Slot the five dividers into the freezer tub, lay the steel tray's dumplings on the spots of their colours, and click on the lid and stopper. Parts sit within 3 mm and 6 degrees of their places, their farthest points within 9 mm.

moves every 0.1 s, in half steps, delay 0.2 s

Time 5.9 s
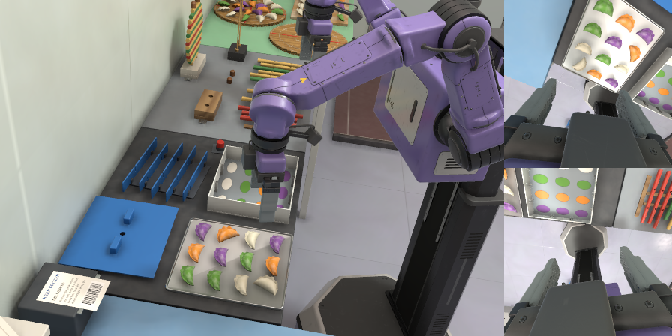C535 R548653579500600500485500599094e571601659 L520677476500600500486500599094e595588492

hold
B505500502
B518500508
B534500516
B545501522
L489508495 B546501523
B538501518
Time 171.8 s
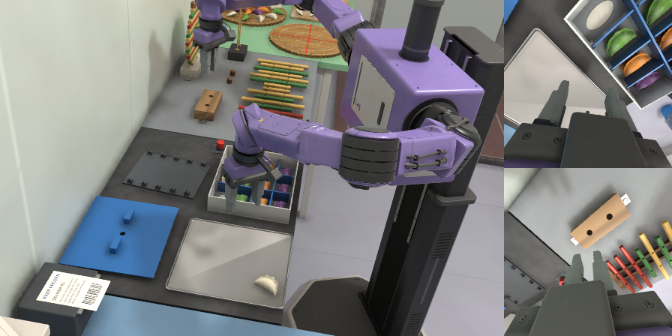C535 R485694648500600500561500579018e559642687 L515714512500600503595500532057e567635445

L540512353513618498500e617550431
L541514358512608496500e602540452
L536522371508578496500e585530467
L532532390e569530476
L524540426501516498500e547520486
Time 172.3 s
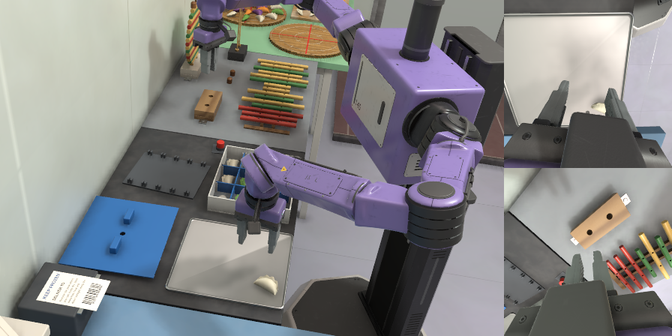C535 R485694648500600500561500579018e559642687 L523717482506599511588500453057e590645431

L517544455e521516494
L508532482e507510498
hold
L501506498
hold
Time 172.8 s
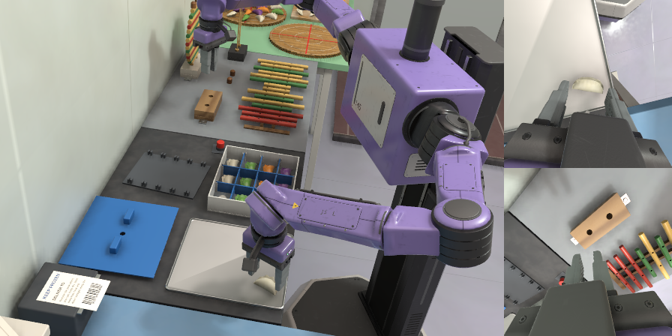C535 R485694648500600500561500579018e559642687 L527724470508599512582500442057e596649429

hold
hold
L501510503
L503520503500502500500
L505528504
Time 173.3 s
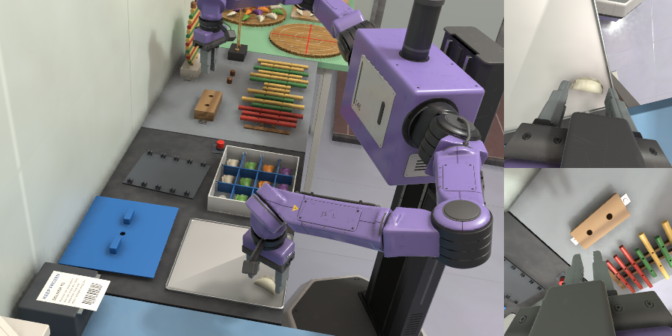C535 R485694648500600500561500579018e559642687 L527724470508599511582500442057e596649429

L504528501
L502518501
hold
hold
L500500500500500500495
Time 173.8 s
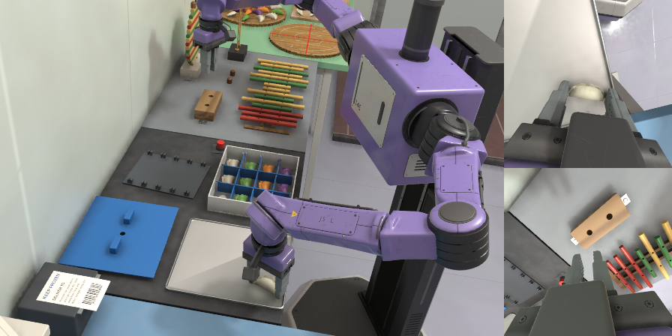C535 R485694648500600500561500579018e559642687 L527729470508599511581500442057e595650429

hold
hold
hold
hold
hold
L500500500500500500497
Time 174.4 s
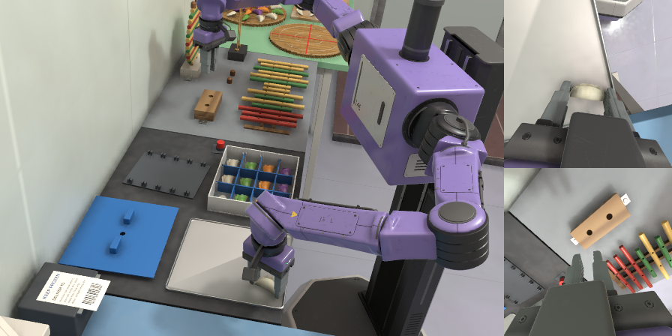C535 R485694648500600500561500579018e559642687 L527729470508599511581500442052e595650429

hold
hold
hold
hold
hold
L500500500500500500497
hold
hold
hold
hold
hold
L500500500500500500497
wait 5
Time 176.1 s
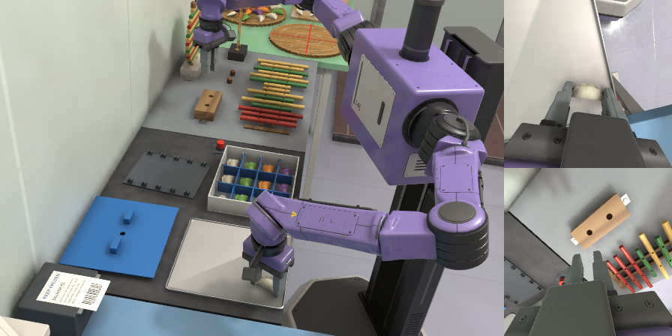C535 R485694648500600500561500579018e559642687 L527729470508599511581500442046e595650429

L500484500
L499466502
L496446511
L492436525500498500500
L485444546500494500500
L477460564497484501500
L468478584495456503500
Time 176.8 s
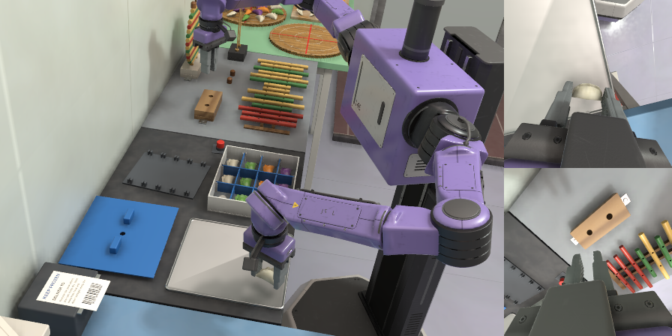C535 R485693648500600500561500579018e559642687 L527721472508599511582500442046e595647429

L460488601491426503500e425478528
L455494611489404503500
L454498620487392502500
L454500622487388502500e387456574
L455500622485386499500e386452591
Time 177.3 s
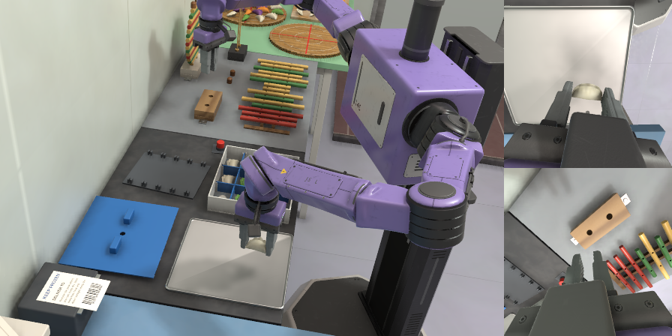C535 R485694648500600500561500579018e559642687 L519717491502600508598499480046e578641436

L456500620486386498500e389454607
L456498620487386496500e397452622
L458500621488386492500e406462631
L459498623490388491500e419470636
L464500616492394491500e437480627
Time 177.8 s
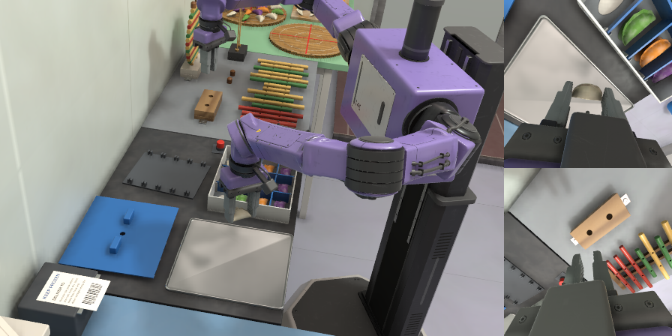C535 R485694648500600500561500579018e559642687 L510717516502600498581500558046e555631459

L467498607494404492500e452490615
L473498582496424492500
L481498559500444494500
L489500532501468496500
hold
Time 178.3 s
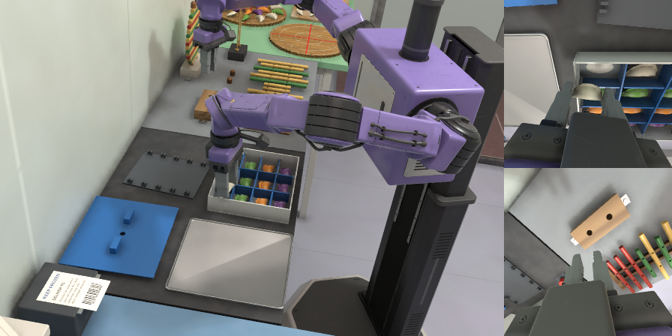C535 R485694648500600500561500579018e559642687 L503716539511599496526501597046e545629482

L499500504
hold
hold
L500510500
L500522500
L500534500
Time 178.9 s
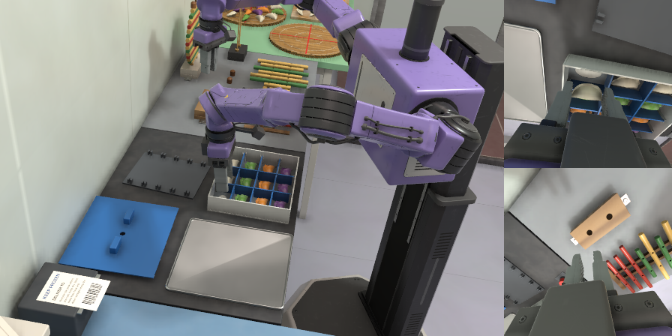C535 R485694648500600500561500579018e559642687 L502716541512599498516500599046e545629483

L500538500
L500540500
L500540500
L500538500e493526502
L498532499
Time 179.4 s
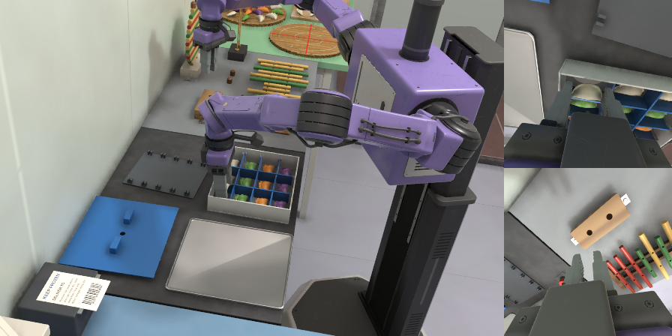C535 R485694648500600500561500579018e559642687 L502723542512599498516500599046e543633485

L498522499
L498510499499500502503
L500494500
L501482498
L501482498
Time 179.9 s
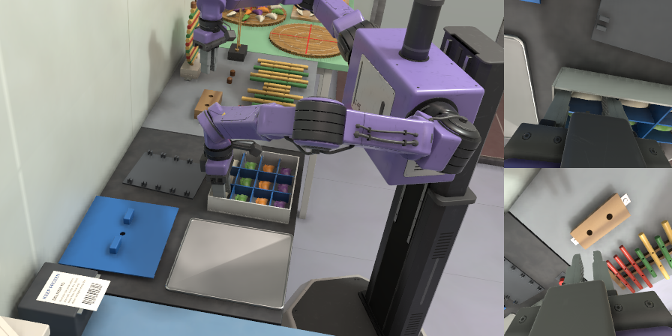C535 R485694648500600500561500579018e559642687 L501729542512599498516500599049e542636485

hold
L500496500
hold
hold
L500488500
L500474500
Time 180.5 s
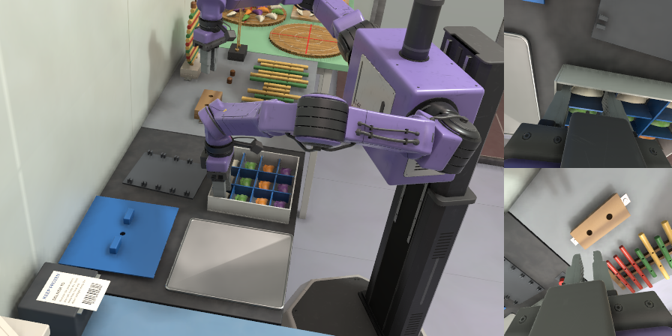C535 R485694648500600500561500579018e559642687 L501726542512599498516500599049e543634485

L500456500
L500446500e509474490
L500448500
L501458498
L501474498
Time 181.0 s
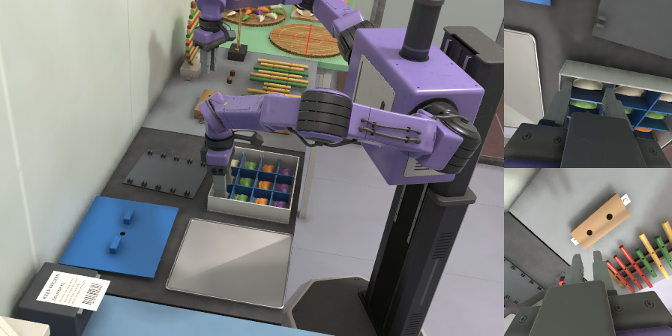C535 R485694648500600500561500579018e559642687 L501719542511599498516500599049e544630484

hold
hold
hold
hold
L501502515500500500483
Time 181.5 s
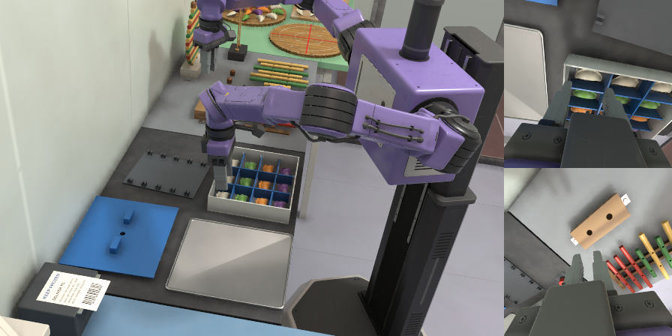C535 R485694648500600500561500579018e559642687 L501715541512599498516500599049e545628483

L505502535501500503500
L508504564503500505500
L512504590501500509500e489504558
L515506613501502511500e488508576
L517508628503502511500e490510589
L516506625503502511500e495508591
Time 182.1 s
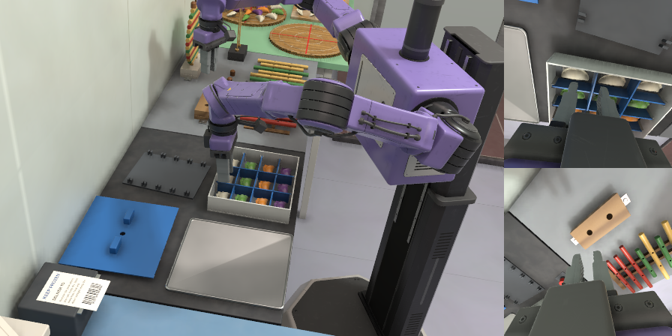C535 R485694648500600500561500579018e559642687 L503715552509600499516500599032e543628492

L515506614503500511500e500510584
L513504589503500509500
L508506564
L505518535
L501534517
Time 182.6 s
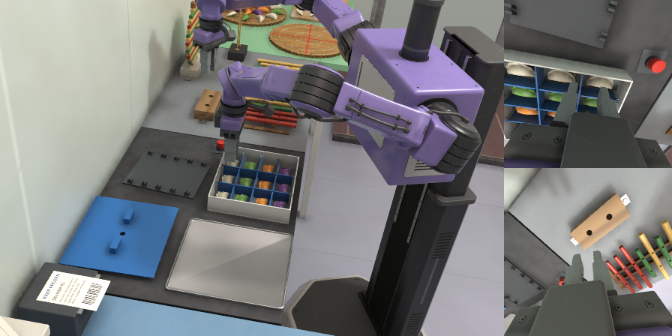C535 R485694648500600500561500579018e559642687 L506717576501600499517500599032e543630508

L501546504
L500546500
L501534498
hold
hold
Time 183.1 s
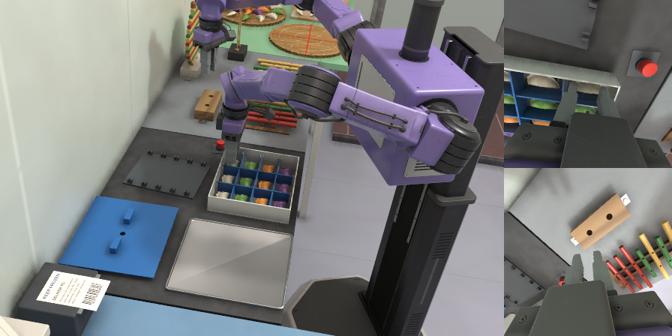C535 R485694648500600500561500579018e559642687 L506724579501600500517500599032e542635512

hold
hold
L500502500499500502500
L500504500
hold
hold
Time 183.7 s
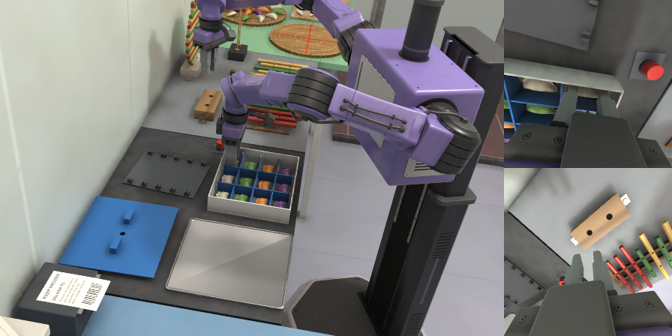C535 R485694648500600500561500579018e559642687 L506726579500600500517500598032e542635512

hold
L500502500
hold
hold
L500502500
L500504500
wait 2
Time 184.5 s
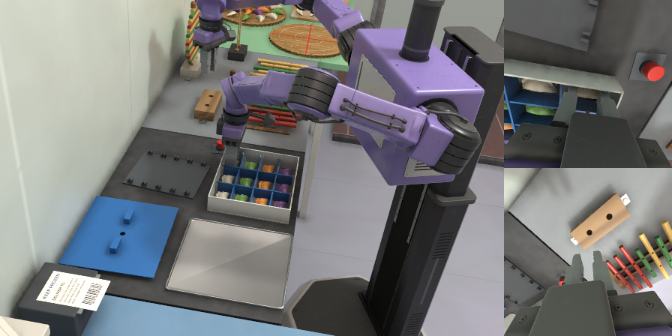C535 R485694648500600500561500579018e559642687 L506726579500600500517500598032e542635512

L503502499
L504502499500498500500
L506502500
L506502502500496500500
L506502502
L506502502501496498500
hold
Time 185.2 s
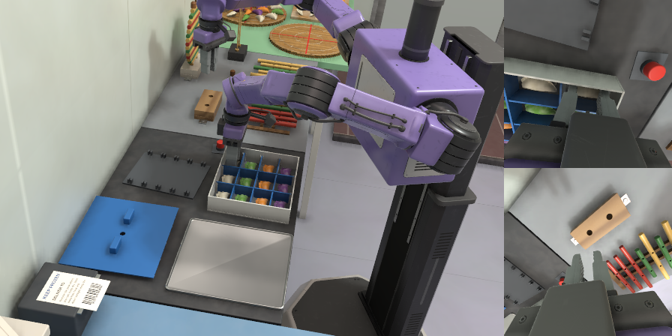C535 R485694648500600500561500579018e559642687 L507726579499600500516500599032e542634512

L504500501
L502490501e498500493
L502480501500500500516
L498468499
L496464499500504500500
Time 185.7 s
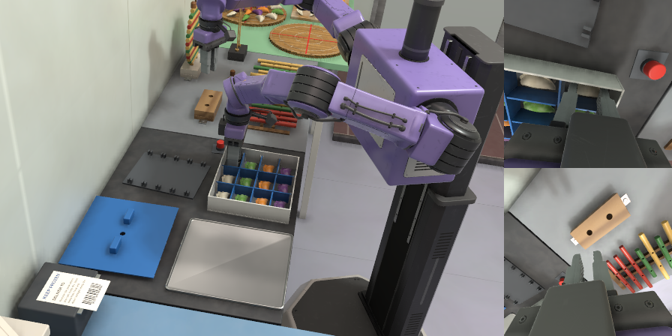C535 R485694648500600500561500579018e559642687 L507726579500600500515500599032e542634512

L496472499
hold
hold
hold
hold
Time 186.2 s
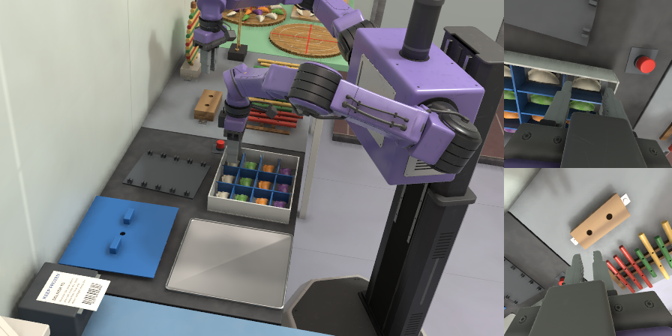C535 R485694648500600500561500579018e559642687 L507720579500600500516500599048e543632511

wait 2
L503482499
L511464497
L536458493e509462478
L565466488500500500484e512456470
L601484483e516450465
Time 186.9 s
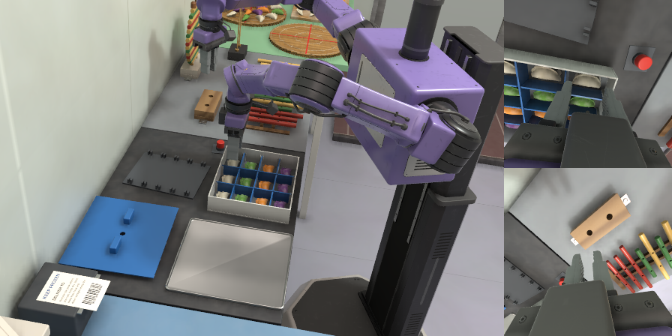C535 R485694648500600500561500579018e559642687 L508716579500600500516500599048e543628510

L621500477e521446469
L635512475500502500500e522448478
L632516476e521454486
L607514481
L580514486
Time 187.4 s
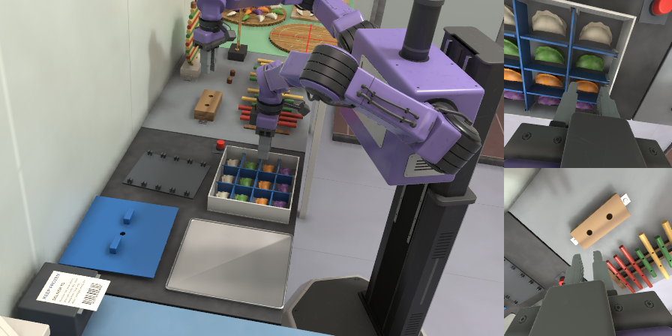C535 R485694648500600500561500579018e559642687 L532716574499600500517500599032e547617504

L545524492
L522538497
L507546498
L500546500e487528513
L500534500e489522507
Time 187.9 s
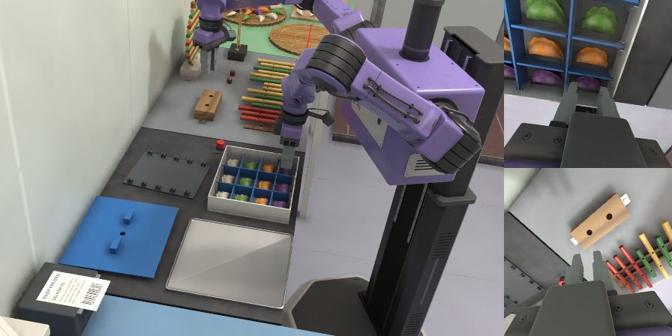C535 R485694648500600500561500579018e559642687 L542721573500600500517500599032e548616506

hold
hold
hold
hold
L500502500
hold
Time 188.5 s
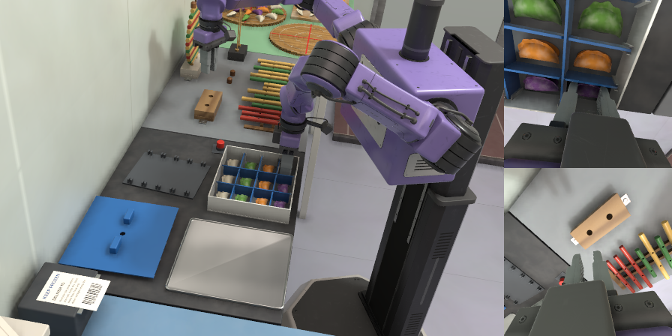C535 R485694648500600500561500579018e559642687 L542726573500600500517500599032e547619507

hold
L500502500
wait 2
L502500501
L504500501
L506500500500498500500
L506500500
L506500500500496500500
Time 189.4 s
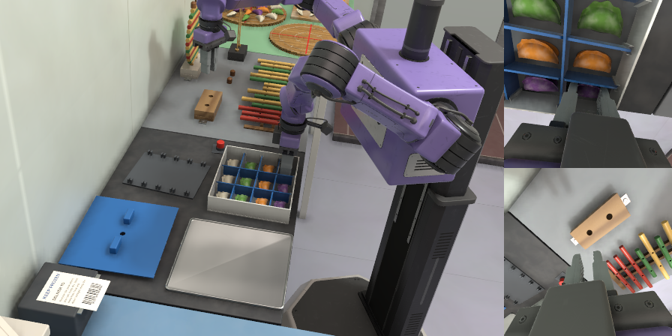C535 R485694648500600500561500579018e559642687 L543726573500600500517500599032e547619507

L506500502
hold
hold
L500492500
L501482498501500498516
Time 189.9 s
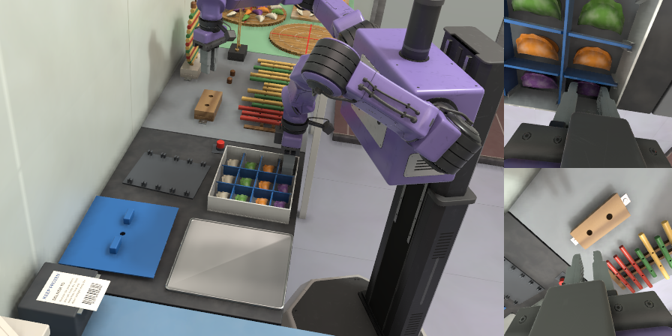C535 R485694648500600500561500579018e559642687 L544726573500600500515500599032e548618508

L496470499
L496466499500502500500
L496474499
hold
hold
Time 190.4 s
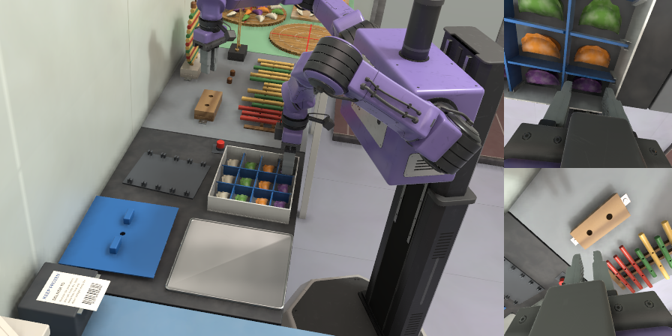C535 R485694648500600500561500579018e559642687 L543721573500600500516500599048e549615506

hold
L499484497
L498470493
L495464471500498500500e509482459
L491472444500494500484e509482440
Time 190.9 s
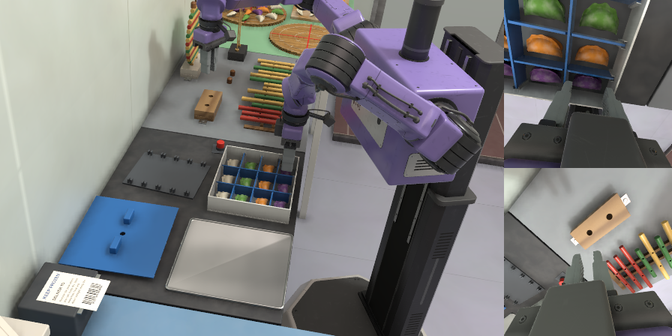C535 R485694648500600500561500579018e559642687 L543718573500600500516500599048e549614505

L488490420500488500500e509486427
L485504411500484500500
L486512422500484500500
L490514442500488500500
L494524466
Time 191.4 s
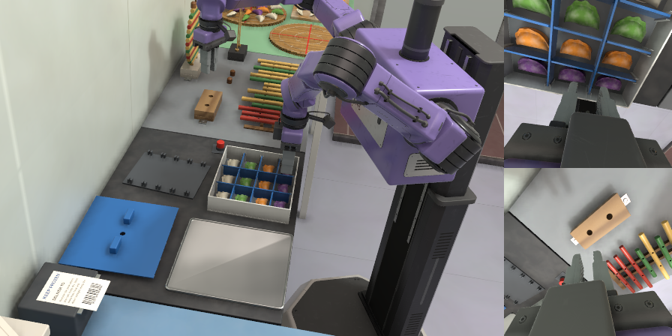C535 R485694648500600500561500579018e559642687 L540716558500600500508500600032e552611492

L499538485
L499548496e483524513
L501548498e482528515
L500534500
hold
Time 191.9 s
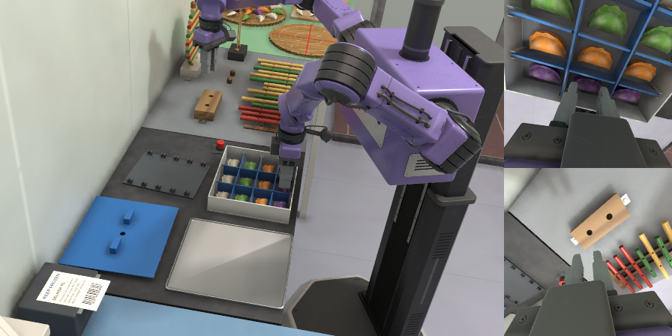C535 R485694648500600500561500579018e559642687 L540723554500600500506500600032e550614491

hold
hold
hold
L500502500
hold
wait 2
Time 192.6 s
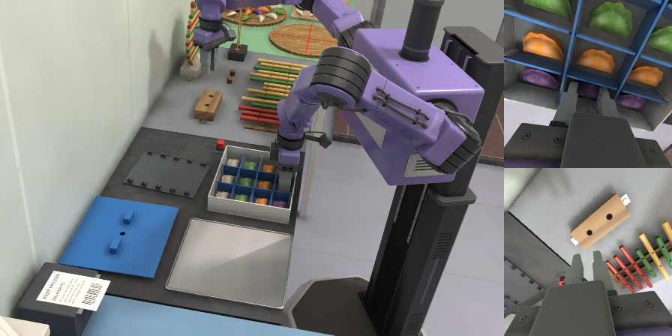C535 R485694648500600500561500579018e559642687 L540726554500600500505500600032e549615492

L500502500
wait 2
L500502500500508500500
L500502500500516500500
L501502498500522500500
L501502498500524500500
L501502498498524499500
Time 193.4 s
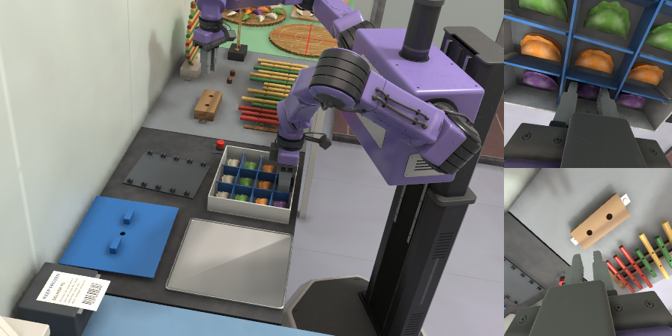C535 R485694648500600500561500579018e559642687 L540726554500600500512500599032e549616491

L503502499498524499500
L502502501498518499500
L502500501
L500490500501502498500
L500478500501496498516e504492487
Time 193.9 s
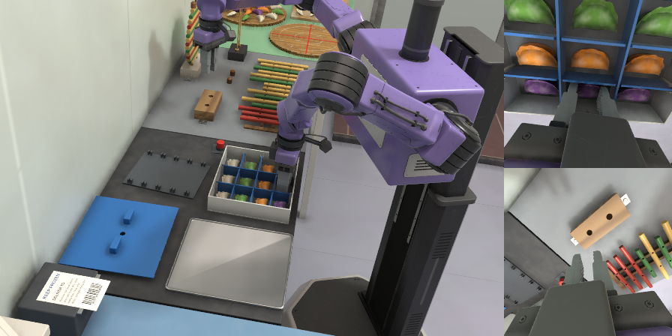C535 R485694648500600500561500579018e559642687 L540726554500600500526500596032e548617491

L499468497500486500500e511484487
L501466498500480500500
L500474500500482500500
hold
hold
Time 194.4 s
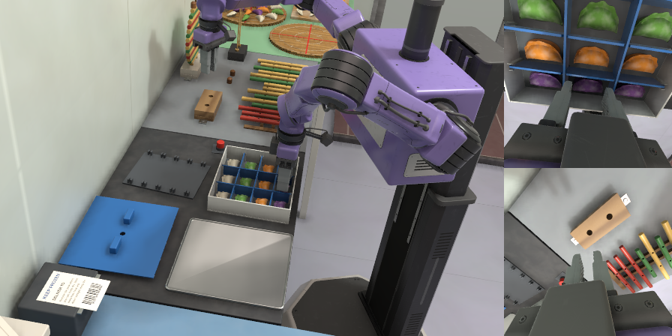C535 R485694648500600500561500579018e559642687 L540721554500600500518500598048e550614489

L500500500500498500500
hold
hold
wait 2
L499486497
L498472493
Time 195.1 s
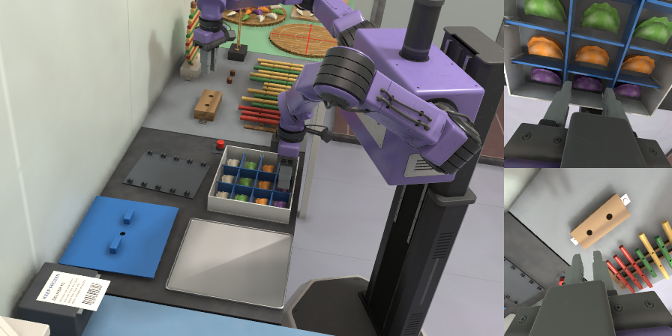C535 R485694648500600500561500579018e559642687 L540720554500600500516500599048e551613489

L495464471
L492470447500502500483e523488442
L487488424e524498426
L485504413500502500500e524506422
L486514422500502500500e519510437
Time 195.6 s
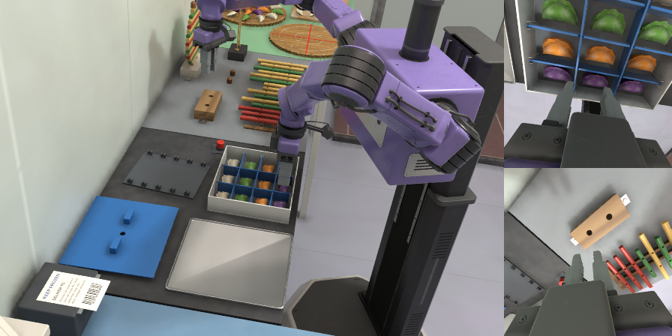C535 R485694648500600500561500579018e559642687 L538715547500600500517500599031e554611481

L490516442e513510454
L494526466e500514481
L498536487e487518500
L499546496e482522511
L500546500e479522514
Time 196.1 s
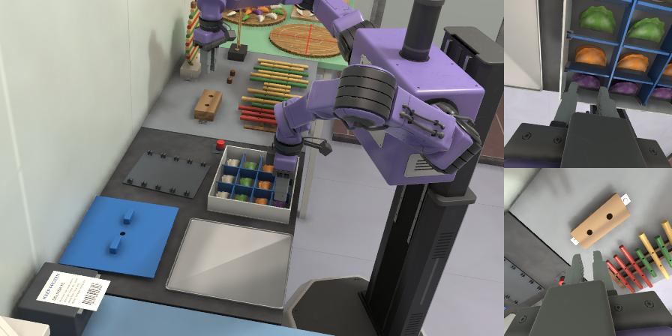C535 R485693648500600500561500579018e559642687 L536719536500600500518500598031e556614472

L500534500
hold
hold
hold
hold
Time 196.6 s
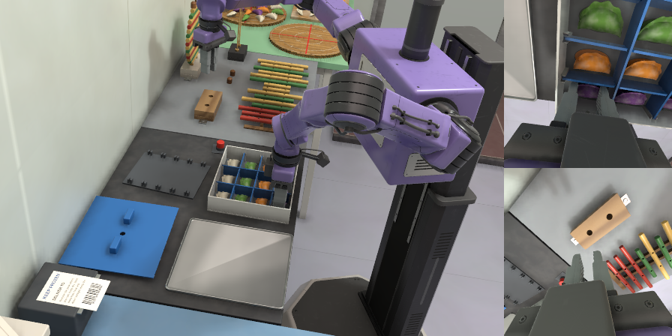C535 R485694648500600500561500579018e559642687 L536726536500600500517500598031e553617474

L500502500
hold
L500504500
hold
hold
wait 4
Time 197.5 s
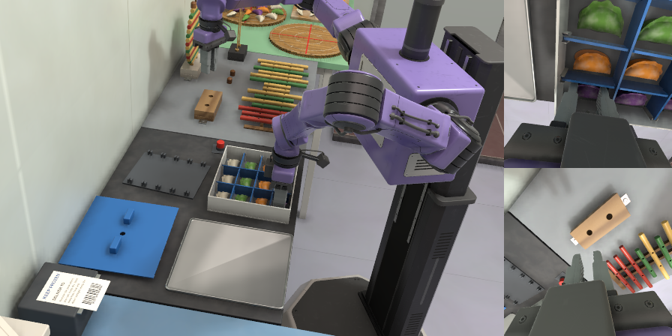C535 R485694648500600500561500579018e559642687 L536726536500600500517500598031e553617474

L501502498
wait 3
L503502497500498500500
hold
L504502495500496500500
L504502495498496499500
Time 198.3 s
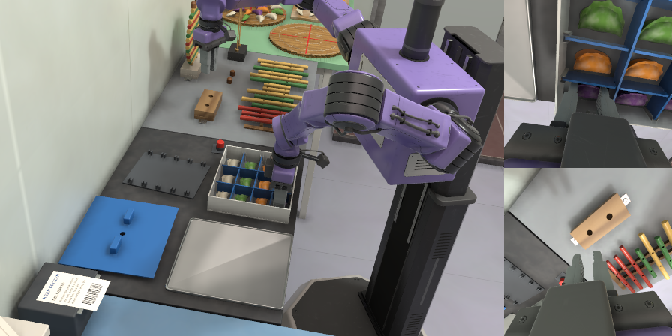C535 R485694648500600500561500579018e559642687 L536726536500600501517499599031e553617474

hold
hold
L501500498500498500500
L501492498
L501480498500500500517
